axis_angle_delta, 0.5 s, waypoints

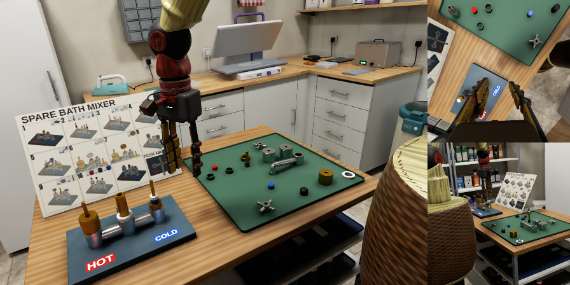R 499 311 172, 1 1 -100, -90 -44 -1, 50. Base. Camera -20 533 486, 78 -46 -42, -54 -84 -7

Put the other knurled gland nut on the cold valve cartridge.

position: -4.1 -18.4 -3.6; rotation: -0.04 0.00 1.00 22.2
base: 0.0 0.0 0.0
